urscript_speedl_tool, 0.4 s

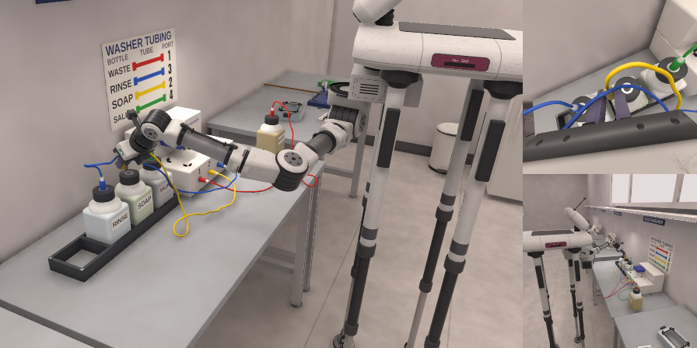R -380 581 1197, -57 70 43, 60 0 80, 16. Base. Camera 823, 2 45 89, 100 -4 0

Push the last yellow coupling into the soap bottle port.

speedl(in_tool([0.002, 0.002, 0.018, 0.06, 0.07, -0.05]), a=5)
rq_move(255)
set_base([0.000, 0.000, 0.000])
